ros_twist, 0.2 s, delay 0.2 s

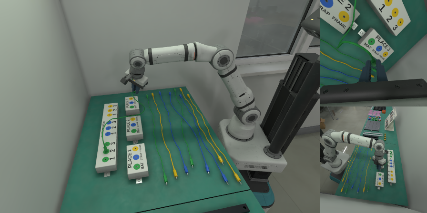R 691 39 954, 20 -31 -93, 88 -36 31, 12. Base. Camera 471 822 1424, 9 -81 -59, -99 -10 -1

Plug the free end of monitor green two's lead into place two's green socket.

twist: {linear: {x: -0.015, y: 0.157, z: 0.012}, angular: {x: 0.49, y: -0.29, z: -0.43}}
gripper: {position: 0.000}
cmd_vel: {linear: {x: 0.000, y: 0.000}, angular: {z: 0.00}}
